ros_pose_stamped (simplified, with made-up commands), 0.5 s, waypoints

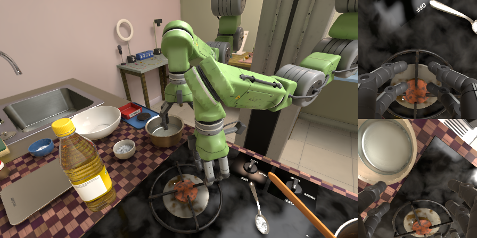R 465 -120 121, 0 0 -100, -63 78 0, 92, tips 18 -54 147, 18 54 147, -18 54 147, -18 -54 147. L 541 41 76, -5 3 -100, 54 84 0, 29, tips 18 23 147, 18 -23 146, -18 -23 146, -18 23 147. Base. Camera 797 192 444, -59 -58 -56, -68 74 -5
right_pose: {position: {x: 0.4649, y: -0.1200, z: 0.1211}, orientation: {x: 0.334, y: -0.943, z: -0.002, w: 0.001}}
right_gripper: {position: 0.0917}
right_thumb: {thumb_x: 0.0184, thumb_y: -0.0542, thumb_z: 0.1471}
right_index: {index_x: 0.0184, index_y: 0.0535, index_z: 0.1470}
right_middle: {middle_x: -0.0184, middle_y: 0.0535, middle_z: 0.1470}
right_ring: {ring_x: -0.0184, ring_y: -0.0535, ring_z: 0.1470}
left_pose: {position: {x: 0.5406, y: 0.0412, z: 0.0761}, orientation: {x: -0.280, y: -0.960, z: -0.006, w: 0.028}}
left_gripper: {position: 0.0295}
left_thumb: {thumb_x: 0.0184, thumb_y: 0.0228, thumb_z: 0.1468}
left_index: {index_x: 0.0184, index_y: -0.0227, index_z: 0.1465}
left_middle: {middle_x: -0.0184, middle_y: -0.0227, middle_z: 0.1464}
left_ring: {ring_x: -0.0184, ring_y: 0.0229, ring_z: 0.1467}
base: {forward: 0.0000, left: 0.0000, turn_left: 0.000}

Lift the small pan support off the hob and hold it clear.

right_pose: {position: {x: 0.4640, y: -0.1194, z: 0.1214}, orientation: {x: 0.334, y: -0.943, z: -0.002, w: 0.002}}
right_thumb: {thumb_x: 0.0184, thumb_y: -0.0540, thumb_z: 0.1473}
right_index: {index_x: 0.0184, index_y: 0.0539, index_z: 0.1469}
right_middle: {middle_x: -0.0184, middle_y: 0.0539, middle_z: 0.1469}
right_ring: {ring_x: -0.0184, ring_y: -0.0539, ring_z: 0.1469}
left_pose: {position: {x: 0.5366, y: 0.0435, z: 0.0671}, orientation: {x: -0.283, y: -0.959, z: -0.007, w: 0.026}}
left_gripper: {position: 0.0202}
left_thumb: {thumb_x: 0.0184, thumb_y: 0.0178, thumb_z: 0.1468}
left_index: {index_x: 0.0184, index_y: -0.0177, index_z: 0.1464}
left_middle: {middle_x: -0.0184, middle_y: -0.0177, middle_z: 0.1464}
left_ring: {ring_x: -0.0184, ring_y: 0.0179, ring_z: 0.1467}
